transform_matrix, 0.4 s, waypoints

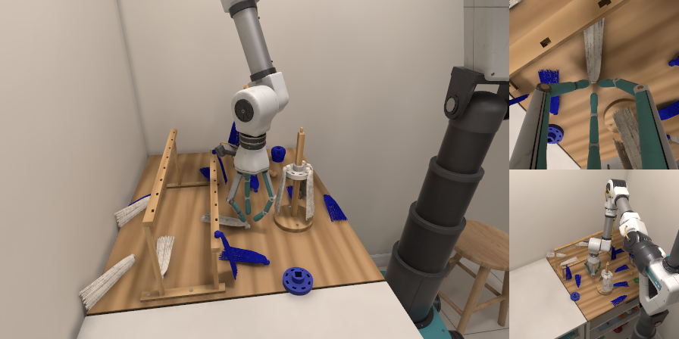R 91 -546 46, -1 -4 -100, -66 75 -2, 22, tips 0 -18 200, 15 9 200, -15 9 200. Base. Camera 683 -514 518, -87 -3 -49, -4 100 1
matrix: -0.750 -0.661 -0.009 0.091 -0.660 0.750 -0.035 -0.546 0.030 -0.020 -0.999 0.046; gripper: 0.022; thumb: 0.000 -0.018 0.200; index: 0.015 0.009 0.200; middle: -0.015 0.009 0.200
base: 0.000 0.000 0.000

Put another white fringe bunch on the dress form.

matrix: -0.742 -0.669 -0.044 0.091 -0.660 0.741 -0.123 -0.547 0.116 -0.062 -0.991 0.017; index: 0.015 0.009 0.199
